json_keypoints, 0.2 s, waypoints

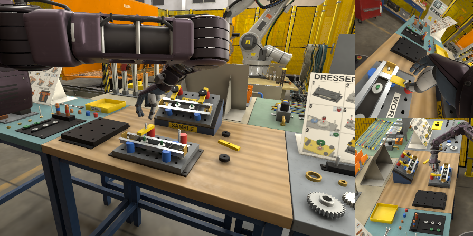R 415 -179 120, -17 3 -99, 18 98 0, 28, tips 13 19 105, 20 60 106, 5 60 105, -9 34 55, -19 34 49. Base. Camera -189 -548 366, 87 36 -34, 39 -92 2
{"arm": {"points": [434.9, -182.8, 238.5, 410.5, -202.4, 120.2, 419.3, -154.9, 120.3], "thumb": [12.9, 18.9, 104.7], "index": [20.3, 59.5, 105.6], "middle": [5.1, 60.0, 105.3], "ring": [-8.5, 33.6, 55.3], "little": [-18.6, 33.6, 49.1]}, "base": [0.0, 0.0, 0.000]}

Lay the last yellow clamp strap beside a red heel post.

{"arm": {"points": [434.4, -183.7, 238.6, 410.0, -203.2, 120.3, 418.8, -155.8, 120.4], "thumb": [13.0, 19.0, 104.7], "index": [20.4, 59.5, 105.7], "middle": [5.1, 59.9, 105.4], "ring": [-8.5, 33.7, 55.1], "little": [-18.4, 33.7, 48.5]}, "base": [-8.4, -26.8, -0.001]}
